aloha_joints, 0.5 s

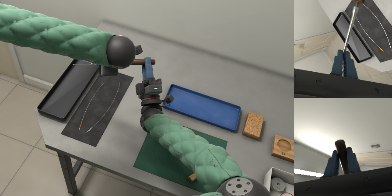R joints -52 116 23 109 110 65 89, 834 -467 252, 82 29 49, 37 37 -85, 18. L joints 124 -16 -113 75 -85 92 13, 762 -322 289, 51 41 -75, -75 -21 -63, 5. Torso joints 561. Camera 55 -527 1018, 63 3 -78, 16 -98 9
[2.162, -0.272, -1.977, 1.301, -1.477, 1.598, 0.229, 0.04, -0.909, 2.032, 0.408, 1.903, 1.923, 1.140, 1.559, 0.17, 0.561]

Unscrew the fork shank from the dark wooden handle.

[1.901, -0.181, -1.712, 0.984, -1.000, 1.764, 0.064, 0.00, -0.909, 2.032, 0.408, 1.903, 1.919, 1.141, 1.560, 0.00, 0.561]
